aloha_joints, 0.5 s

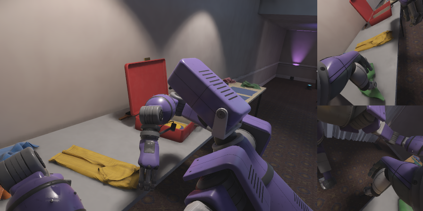R joints 137 16 -82 113 115 -61 -21, 323 125 133, 0 0 -100, -46 89 0, 36, tips 15 21 124, 21 72 125, 4 72 125, -12 73 122. L joints 88 77 -27 96 109 -87 -39, 484 366 133, 0 0 -100, -54 84 0, 36, tips 15 -21 124, 21 -72 126, 4 -73 126, -12 -73 121. Torso joints 251. Base. Camera 56 686 604, 40 -86 -31, -89 -45 9
[1.539, 1.339, -0.469, 1.677, 1.896, -1.526, -0.684, 0.37, 0.015, -0.021, 0.124, 0.021, -0.072, 0.126, 0.004, -0.073, 0.126, -0.012, -0.073, 0.121, 2.385, 0.271, -1.438, 1.979, 2.005, -1.057, -0.365, 0.38, 0.015, 0.021, 0.124, 0.021, 0.072, 0.125, 0.004, 0.072, 0.125, -0.012, 0.073, 0.122, 0.251, 0.000, 0.000, 0.000]

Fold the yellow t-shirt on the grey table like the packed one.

[1.515, 1.336, -0.477, 1.938, 1.822, -1.405, -0.387, 0.37, 0.015, -0.021, 0.124, 0.021, -0.073, 0.126, 0.004, -0.073, 0.126, -0.012, -0.073, 0.121, 2.452, 0.515, -1.503, 2.181, 1.873, -0.957, -0.053, 0.38, 0.015, 0.021, 0.124, 0.021, 0.073, 0.125, 0.004, 0.073, 0.125, -0.012, 0.073, 0.122, 0.251, 0.000, 0.000, 0.000]
